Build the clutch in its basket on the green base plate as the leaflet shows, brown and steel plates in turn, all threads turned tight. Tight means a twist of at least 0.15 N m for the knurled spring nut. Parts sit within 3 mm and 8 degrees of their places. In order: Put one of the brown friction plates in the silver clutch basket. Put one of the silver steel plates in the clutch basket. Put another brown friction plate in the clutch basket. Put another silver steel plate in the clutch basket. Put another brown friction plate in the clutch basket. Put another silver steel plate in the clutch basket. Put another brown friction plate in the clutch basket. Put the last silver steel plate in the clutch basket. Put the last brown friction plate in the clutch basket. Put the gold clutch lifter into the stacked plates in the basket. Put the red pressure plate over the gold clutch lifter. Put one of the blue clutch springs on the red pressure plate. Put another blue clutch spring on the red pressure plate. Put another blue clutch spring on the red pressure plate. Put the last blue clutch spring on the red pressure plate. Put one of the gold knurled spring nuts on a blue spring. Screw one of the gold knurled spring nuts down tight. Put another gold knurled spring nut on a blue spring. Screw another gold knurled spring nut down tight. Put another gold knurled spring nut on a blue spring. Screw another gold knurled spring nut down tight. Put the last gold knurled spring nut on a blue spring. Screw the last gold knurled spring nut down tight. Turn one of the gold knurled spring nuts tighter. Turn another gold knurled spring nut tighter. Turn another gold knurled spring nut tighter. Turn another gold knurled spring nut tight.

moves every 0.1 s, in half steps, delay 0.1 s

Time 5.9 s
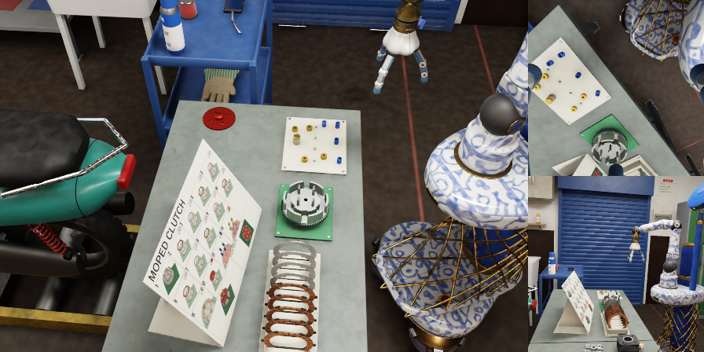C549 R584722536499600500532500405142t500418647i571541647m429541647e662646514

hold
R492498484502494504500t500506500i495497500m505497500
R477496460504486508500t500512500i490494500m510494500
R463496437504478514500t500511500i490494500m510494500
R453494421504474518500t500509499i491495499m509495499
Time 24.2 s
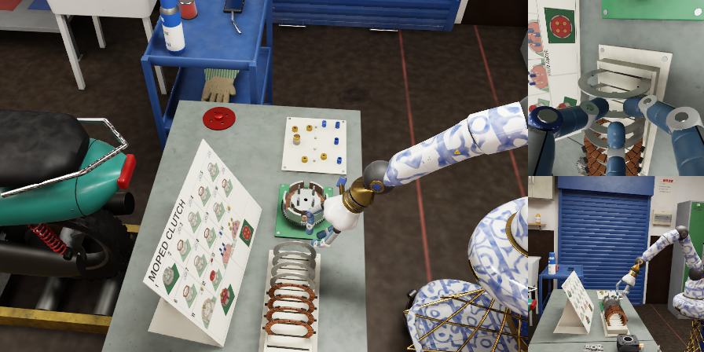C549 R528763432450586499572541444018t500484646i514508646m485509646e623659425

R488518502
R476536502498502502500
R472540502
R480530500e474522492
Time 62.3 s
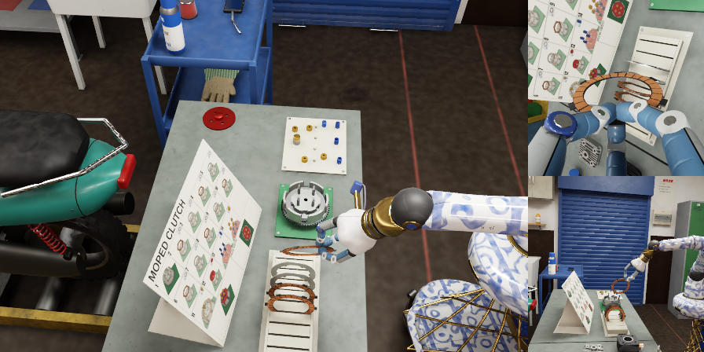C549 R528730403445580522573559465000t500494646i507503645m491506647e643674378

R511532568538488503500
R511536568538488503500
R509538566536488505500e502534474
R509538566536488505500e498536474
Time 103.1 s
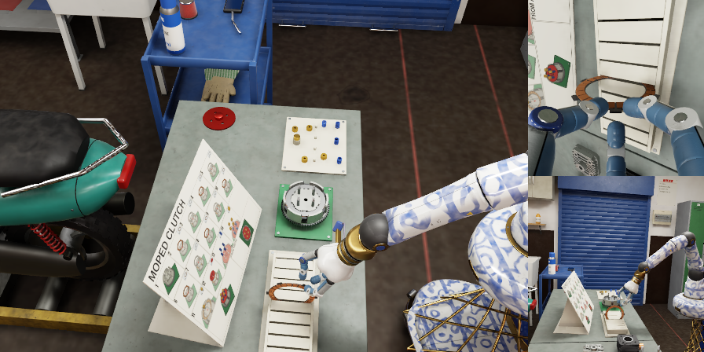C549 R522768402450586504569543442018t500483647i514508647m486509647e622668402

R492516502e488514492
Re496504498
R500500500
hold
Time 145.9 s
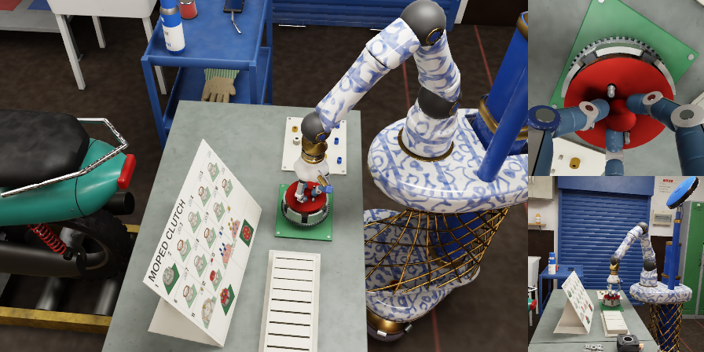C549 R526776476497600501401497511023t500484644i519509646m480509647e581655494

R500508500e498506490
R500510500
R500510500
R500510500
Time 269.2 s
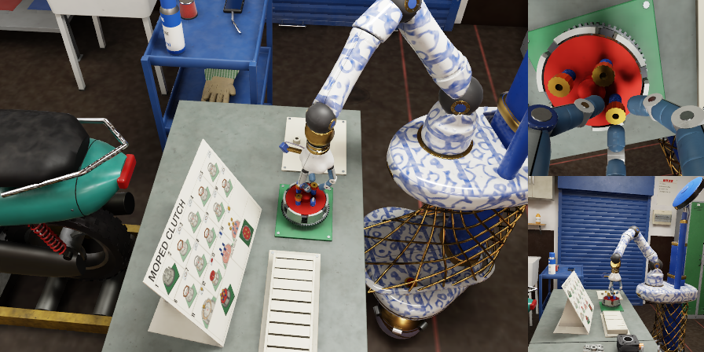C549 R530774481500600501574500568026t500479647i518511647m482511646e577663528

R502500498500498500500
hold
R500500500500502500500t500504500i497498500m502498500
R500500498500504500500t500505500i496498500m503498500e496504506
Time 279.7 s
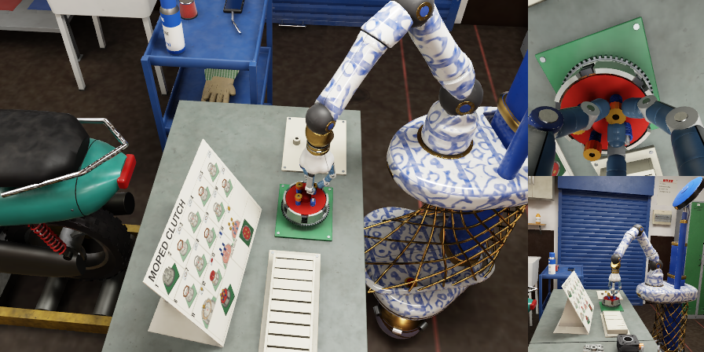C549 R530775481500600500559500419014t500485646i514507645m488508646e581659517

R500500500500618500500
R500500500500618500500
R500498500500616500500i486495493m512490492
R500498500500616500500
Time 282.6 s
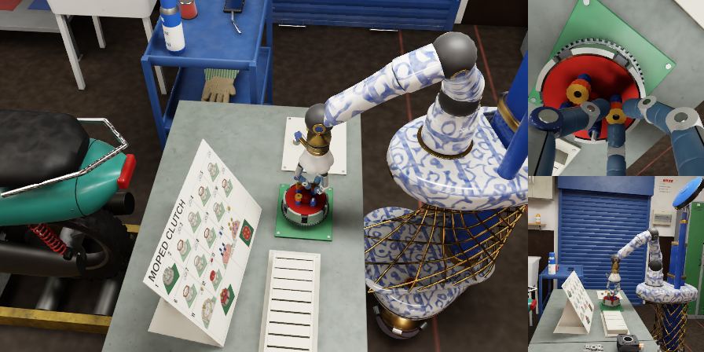C549 R530775480500600500600500500014t500485646i513508646m488508646e596664478

R500494500500470500500t500499500i501500500m499500500e506502492
R500488500500450500500t500499500i501501500m499501500
R500488500500422500500t500499500i501501500m499501500
R500492502500398500500t500498500i502501500m498502500
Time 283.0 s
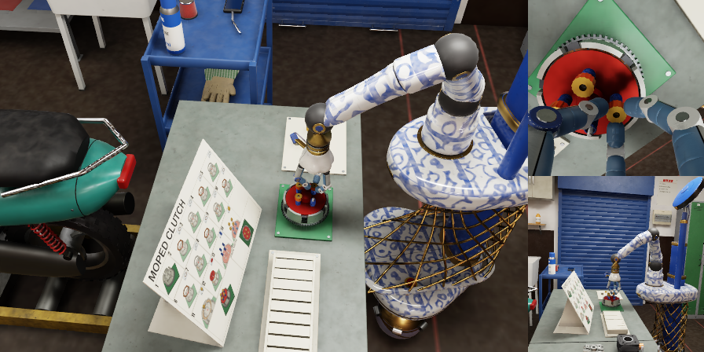C549 R530773480500600500598500521018t500483646i515509646m486508646e597664478

R500498500500388500500m497502500
R500498500500386498500t500497500i502501500m497502500
R500498500500386498500i502501500
R500500502498386500500m498501500
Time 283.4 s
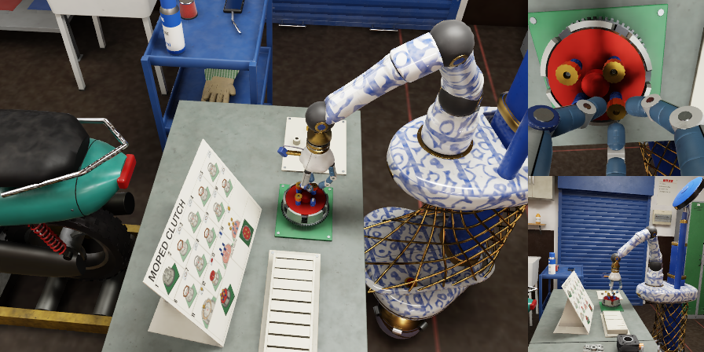C549 R530773480500600500554500584023t500481646i517510646m483510646e595661485

R500500500498386500500
R500500500498386500500
R500498500500386498500
R500498502500386498500
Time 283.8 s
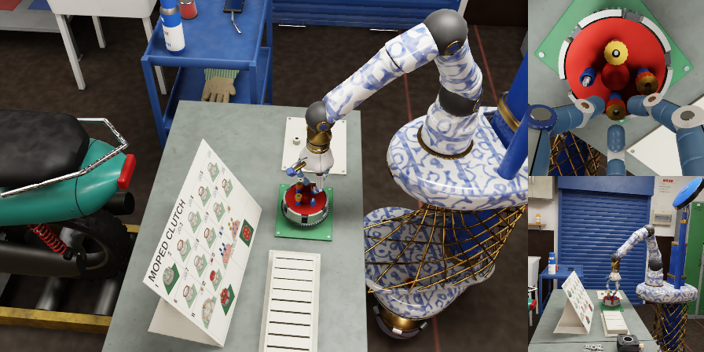C549 R530773481500600500484500599026t500479646i518510646m482511646e593659492

R500500500498386500500
R500500500498386500500
R500500500500386500500
R500500500500386498500
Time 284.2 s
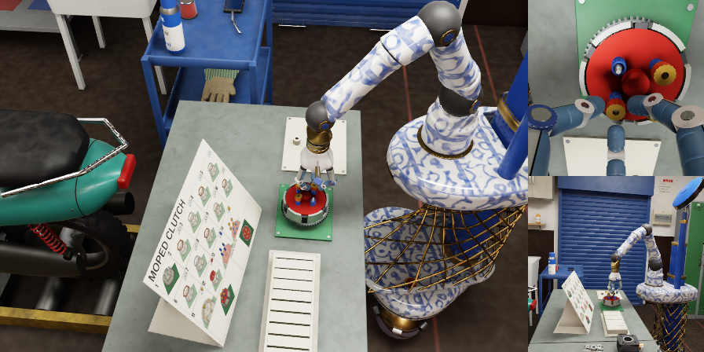C549 R530773481500600500411500545026t500479646i518510646m481511646e591658498

R500500500500386498500
R500500502500386500500
R500500500500386500500
R500502500500386498500
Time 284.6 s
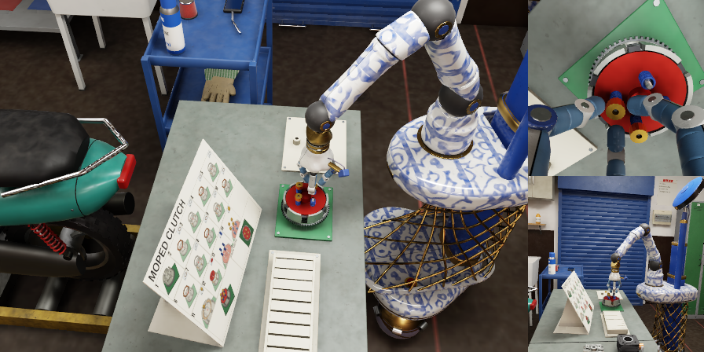C549 R530773481500600500404500473026t500479646i518510646m481511646e589657503

R500506500500386498500
R500508500498394500500
R502506500498432500500
hold
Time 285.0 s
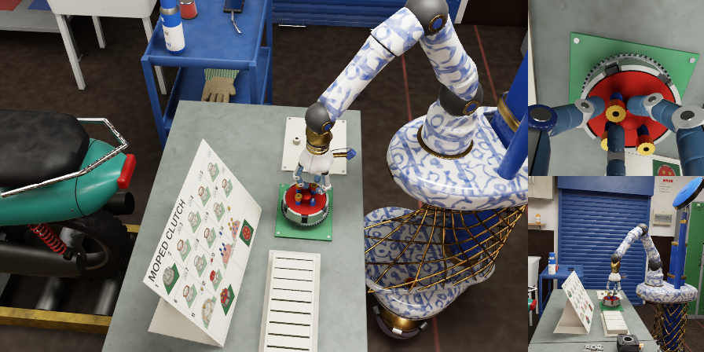C549 R530774481500600500463500407026t500479646i518510646m481511646e586658507

R500500500
hold
hold
hold
R500502500500502500500t500504500i497498500m504498500
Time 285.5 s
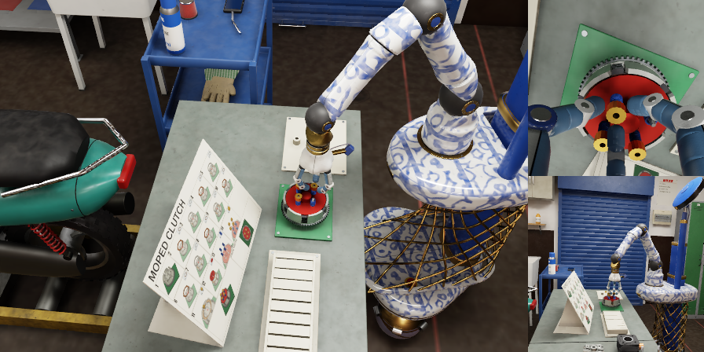C549 R530774481500600500474500403026t500479646i518510646m481511646e585658508

R500502500500504500500
R500502500500506500500i496498500m504498500
R500500500500508500500t500504500i496498500m504498500
R500500500500514500500t500501500i498499499m502499499
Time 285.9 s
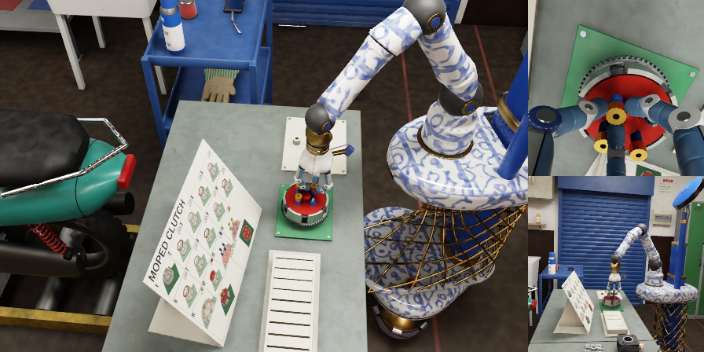C549 R530774481500600500472500404020t500483646i516509646m484509646e585658508

R500500500500528500500t500505498i492496496m508495496
R500500500502558500500t500510495i486492492m514491492
R500500500502588500500t500512493i484491490m516490490
R502498500500602500500i485492491
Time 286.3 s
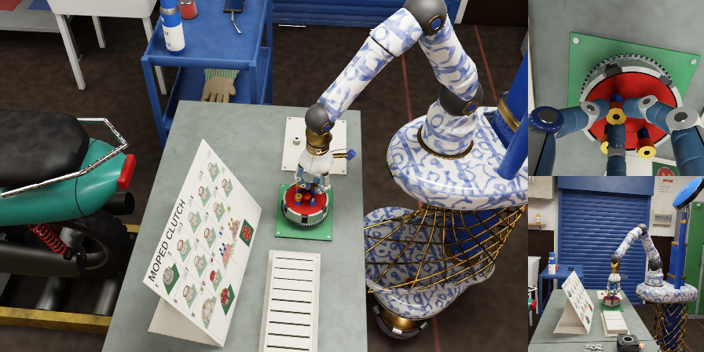C549 R530775481500600500456500410015t500484646i514508646m487508646e586658506

R502498500500604500500t500511494m514491491
R502498500500604500500
R500498500500606502500
R500498500500604502500
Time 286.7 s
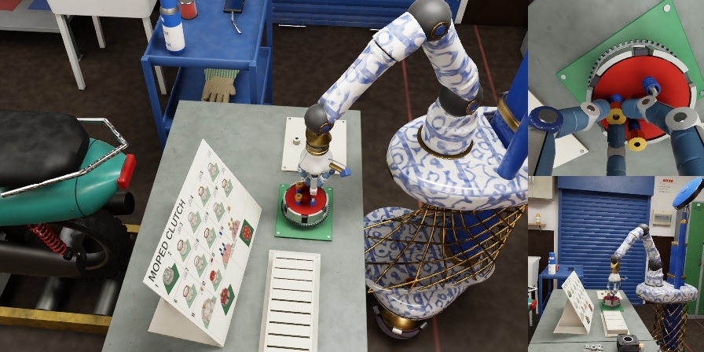C549 R530775481500600500404500472014t500485645i513507645m487508646e587658502

R500498500500604500500
R500498500500604500500
R500498500502604500500
R500498500502604500500
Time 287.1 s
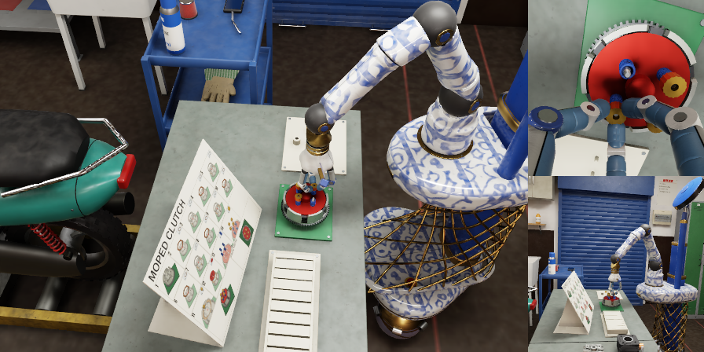C549 R530775481500600500411500547014t500485645i513507645m488508645e589658497

R500498498500602500500
R500498500500592502500
R500498500502580502500
R498498500502572500500
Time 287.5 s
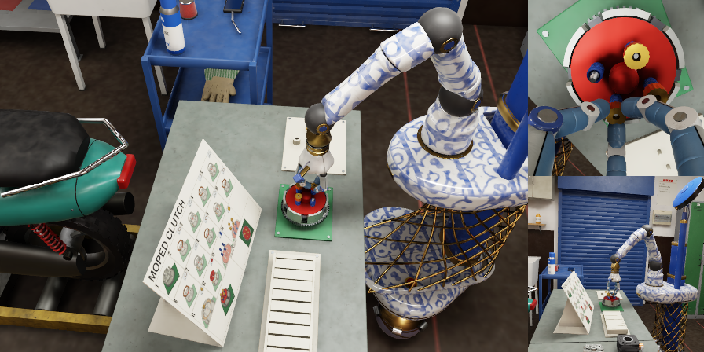C549 R531775481500600500465500594014t500485645i514506645m488508645e591659492

R498498500500566500500
R498498500500542500500i484494492m513490492
hold
Ri483495491m512488491
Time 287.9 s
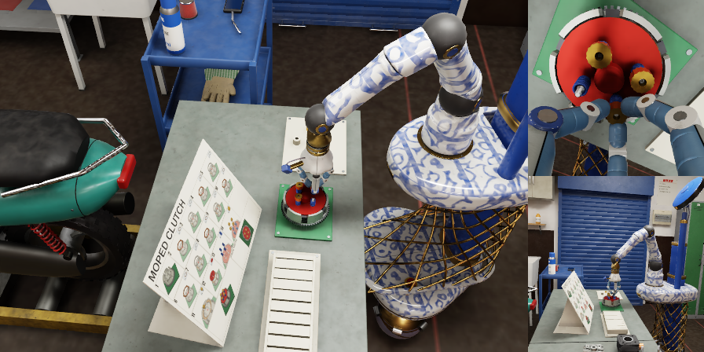C549 R531775481500600500509500600014t500485645i514506645m489509645e592660489

hold
Rt500509496i487496494m509491494
Rt500503499i496499498m503497498
R500496502t500499500i501500500m500501500
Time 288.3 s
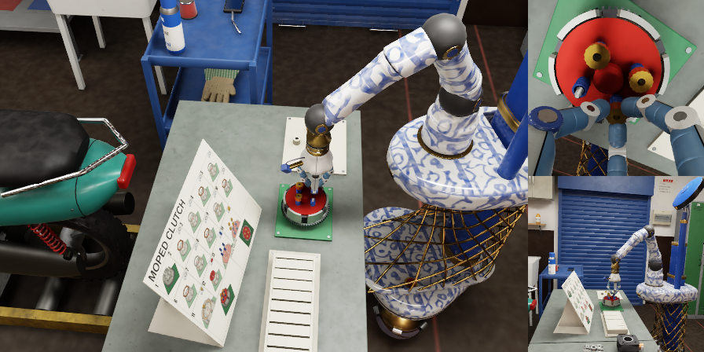C549 R530775481500600500510500600014t500485645i514506645m488509645e592660489

R500494502t500499500m499501500
R500490502t500498500i502501500m499501500
R500470504500500500500i502501500m498501500
R500454512t500495500i504503500m495502500
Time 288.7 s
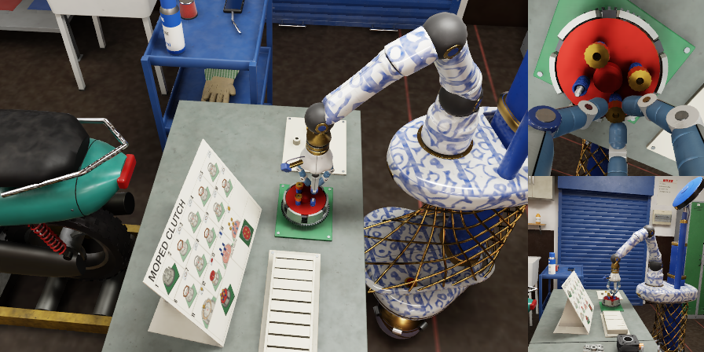C549 R530774481500600500510500600019t500482646i516506646m486510646e593660489

R503470546i504504500m495502500
R503500580500496500500i503504501m495501501
R501518594500474500500t500498501i502503501
R503520590500446500500
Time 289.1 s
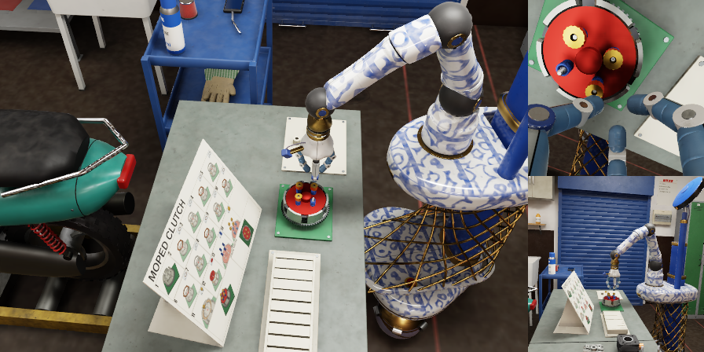C549 R531768490500600500509500600028t500478646i520510646m482512646e595656495

R503522588500420500500m499500500
R501522588500402500500
R501520588500394500500
R503520588500392500500
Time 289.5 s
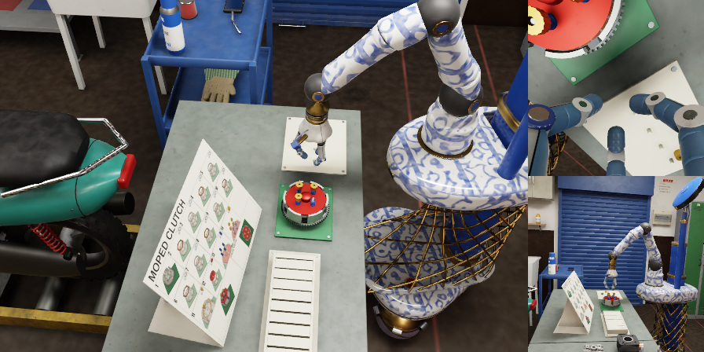C549 R531773509500600500457500590031t500477647i520512646m480512647e591655505

R503520588500390500500
R503522588500390500500
R503522588500392500500
R503520588500392500500
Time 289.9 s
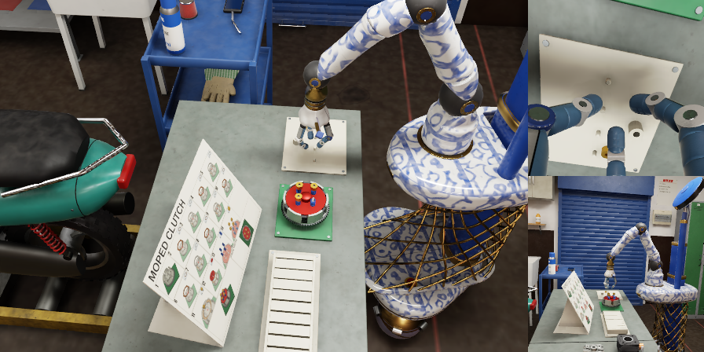C549 R531777526500600500409500541031t500477647i520512647m480512647e586656517

R501520586500392500500
R501522586500392500500e485514558
R501522582500392500500
R501522574500394500500
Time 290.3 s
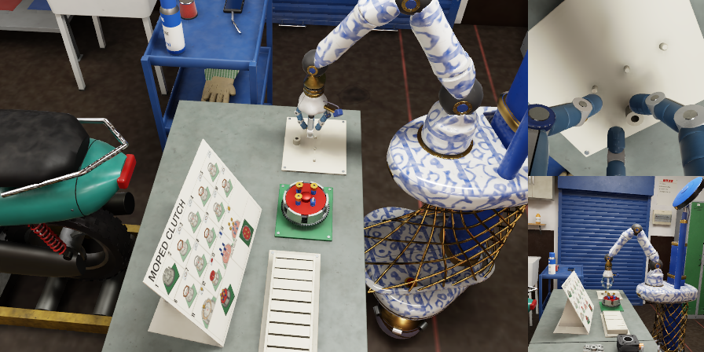C549 R532783547500600500411500455031t500477647i520512647m480512647e583659531

R503524556500410502500
R501522538500430502500
R500512518500460500500
R500504506500486500500
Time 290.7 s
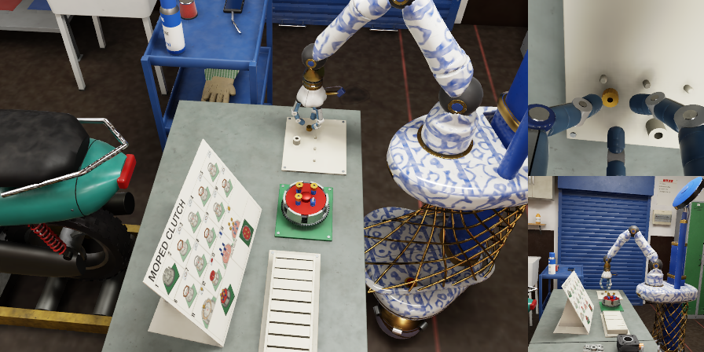C549 R532787559500600500457500410031t500477647i520512647m480512647e581662542

hold
hold
R500516500502500500500t500501500i499500500m501499500
R502530500
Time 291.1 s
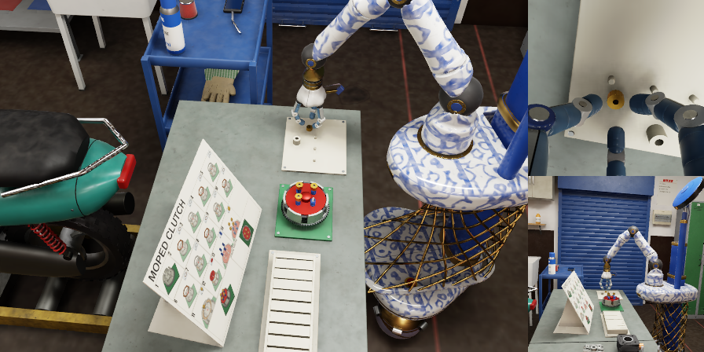C549 R532788560500600499463500407031t500477647i520512647m480512647e581663543

R500532500
R502524500
R500512500
hold
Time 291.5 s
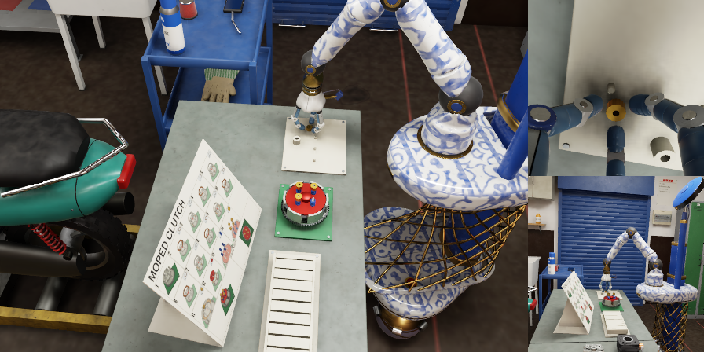C549 R532794560500600500463500407029t500477647i520512646m480511647e577666544

hold
hold
Rt500505500i496497500m504498500
hold
Rt500506500i496497500m505497500
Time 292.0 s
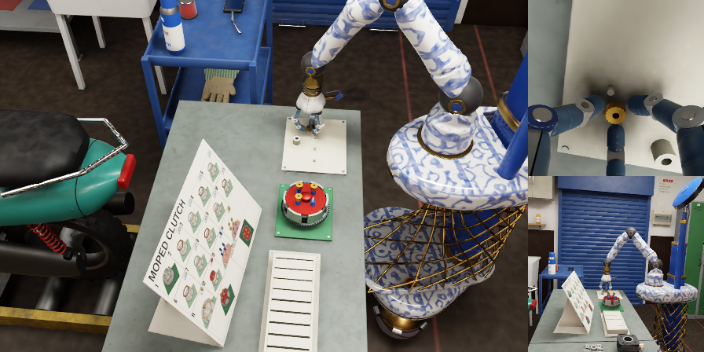C549 R532794560500600500463500407027t500479647i519511647m481511647e577666544

Rt500504500i496498500m504498500
Rt500504498i495498498m505497498
Rt500508496i490495495m510494495
Rt500512494i486492491m515492491
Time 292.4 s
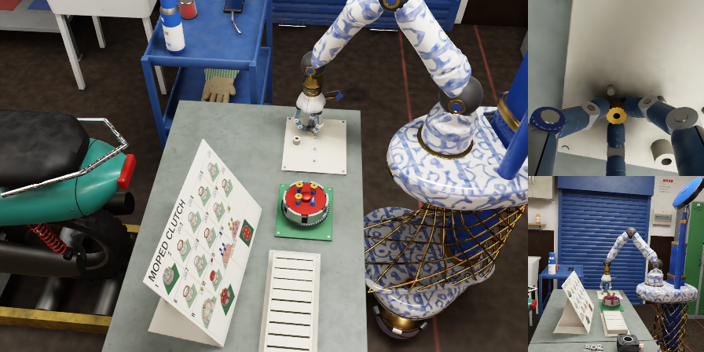C549 R532794560500600500463500407016t500485646i514508646m486508647e577666544

Ri486492492m514492492
R502484498
R500456492i487492493
R500438468500486500500
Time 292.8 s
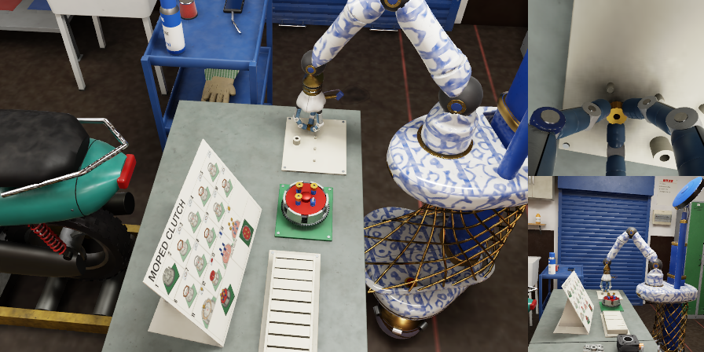C549 R532792560500600500463500407014t500486646i513508645m487507646e578665544

R497434436500460500500
R497442410500434500500
R497452396500412498500
R496464392498398498500
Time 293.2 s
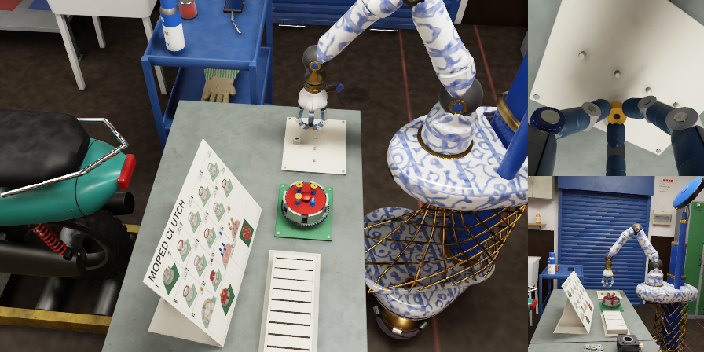C549 R531779545499600501497501400014t500486646i514508646m487507646e586658537

R494472390498394498500
R496476390498394500500
R496478388498396500500
R496484386498396500500
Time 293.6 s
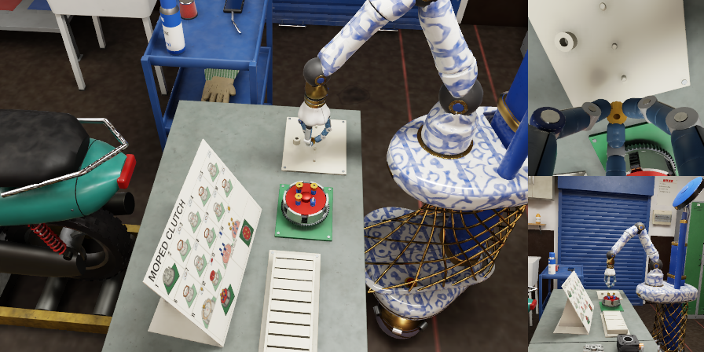C549 R531774525500600501561501421014t500486646i514508646m487507646e590655532

R494488386498394498500
R494488386500394500500
R494488386498396500500
R496492386498396500500
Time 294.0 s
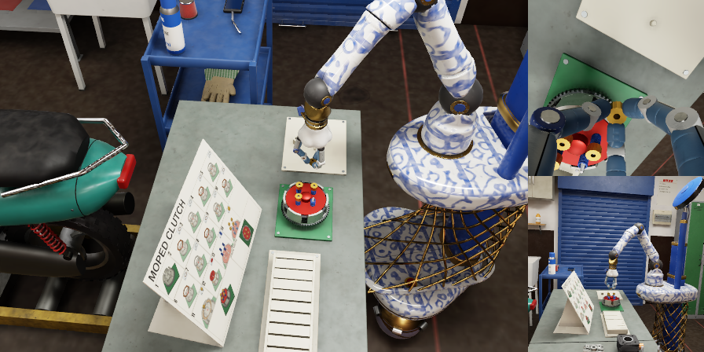C549 R530770497500600501600500496014t500486646i514508646m487507646e587656528

R496494388498396500500
R497498400498404500500e448538499
R497504424498420500500e440548519
R495506454498448500500i486491492m513495493e452542523
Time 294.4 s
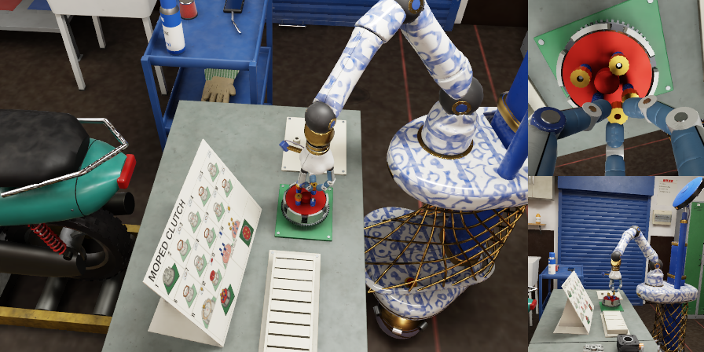C549 R530769475500600501577499564013t500486646i514508646m487506645e578662525

R498504480498476500500e478522512
Re496506506
hold
hold
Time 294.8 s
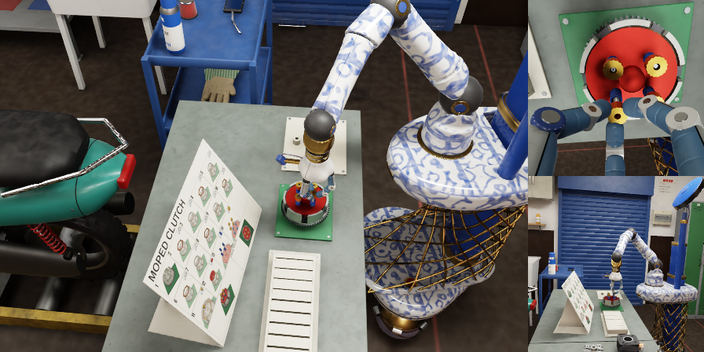C549 R529770471500600500565500576013t500486646i514508646m487506645e571668528

hold
Rm513496494
R502504500502500502500
R502506498e492506500
R502508496502500502500e488510504
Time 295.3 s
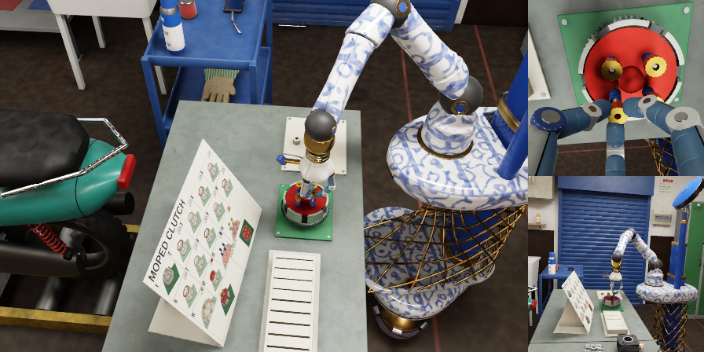C549 R530771471499600501565500576013t500486646i514508646m487507645e571667528

R500508500502502502500e488510504
R502510500
R502510498502500500500t500509495m514496493
R500510500
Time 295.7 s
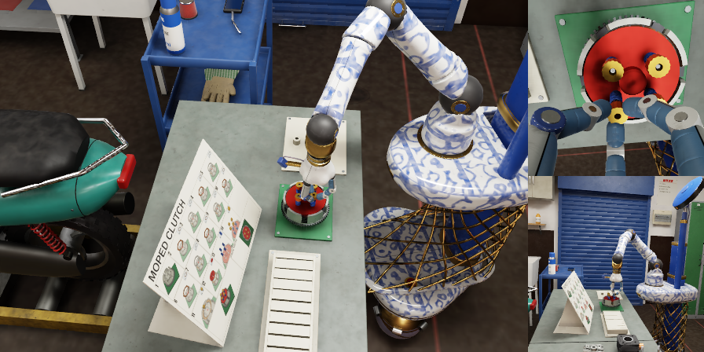C549 R530773471499600502566499575013t500486646i514507646m488507645e569669529

R500510500
hold
hold
R500500500
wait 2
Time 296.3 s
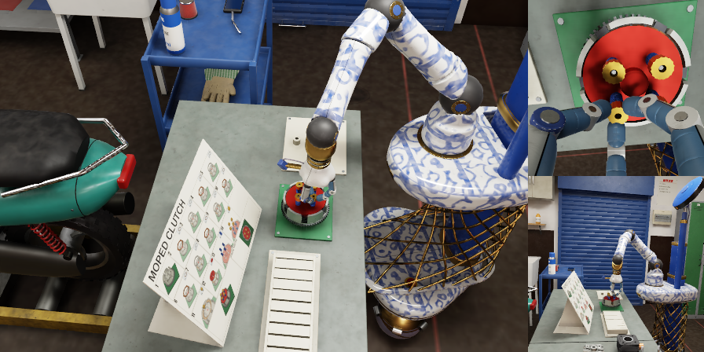C549 R530774470499600503566499575013t500486645i515507646m488507645e569670528

hold
Rt500509496i484492491m512496494
hold
R500500502498506500500
R500500502494522498500
R500500502494542498500
R500500502496564498500
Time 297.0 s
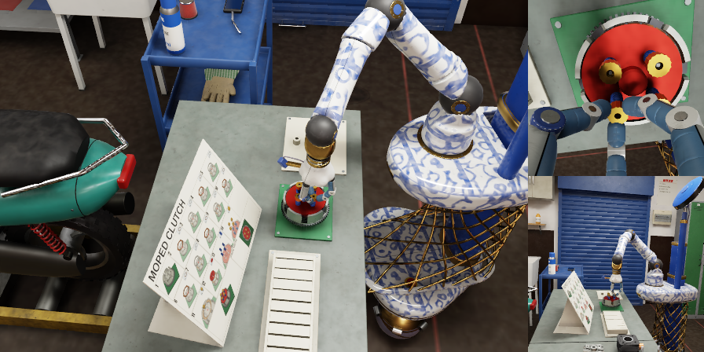C549 R530774470499600501571500571013t500486646i515507646m488507645e569670529

R500502500500586500500
R500502502500604500500
R500500502500616500500t501509496i483494491
R502502502500620498500
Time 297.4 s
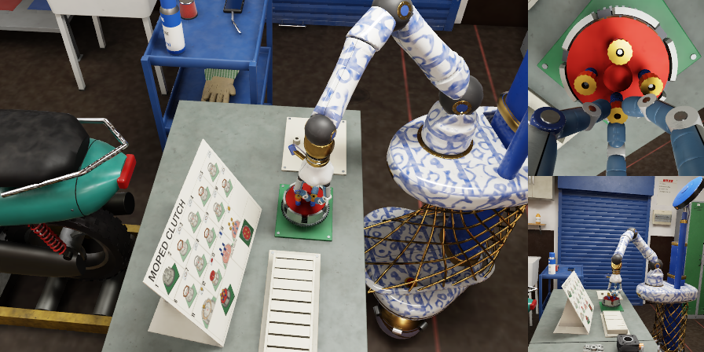C549 R530774470500600499600500508013t500486646i515507646m488507645e572666525

R502502502500620498500
R502502502500620500500
R504502500502620500500
R504502500500620498500
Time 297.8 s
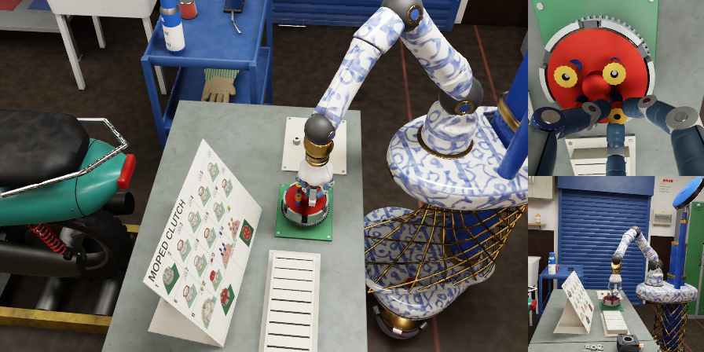C549 R529774471500600499577500436013t500486646i514507645m488507645e576663518

R502502500500620498500
R504502500500620498500
R502502500500620500500
R502502498502618500500t501509496i484492491
